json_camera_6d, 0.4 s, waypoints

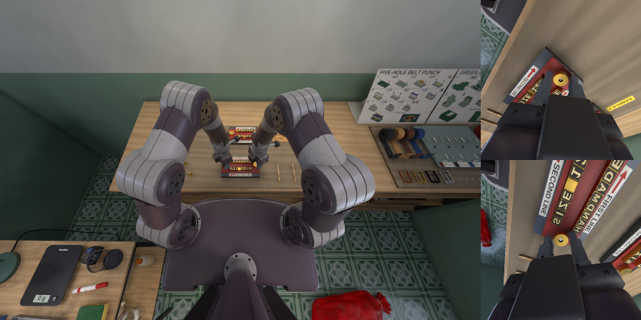R 82 19 815, 0 46 89, -55 -74 39, 35. L -80 18 815, 0 47 88, -54 -74 40, 35. Base. Head 0 62. Camera 791, 0 -47 -88
{"right": {"position": [0.082, 0.019, 0.815], "rotation": [-0.836, 0.485, -0.255, -0.548, -0.741, 0.388], "gripper": 0.035}, "left": {"position": [-0.080, 0.018, 0.815], "rotation": [-0.843, 0.476, -0.251, -0.538, -0.744, 0.395], "gripper": 0.035}, "base": [0.000, 0.000, 0.000], "head": [0.000, 1.083]}

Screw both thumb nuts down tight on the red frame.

{"right": {"position": [0.082, 0.019, 0.815], "rotation": [-0.842, 0.478, -0.252, -0.540, -0.745, 0.391], "gripper": 0.017}, "left": {"position": [-0.080, 0.019, 0.816], "rotation": [-0.843, 0.475, -0.251, -0.537, -0.744, 0.396], "gripper": 0.017}, "base": [0.000, 0.000, 0.000], "head": [0.001, 1.080]}
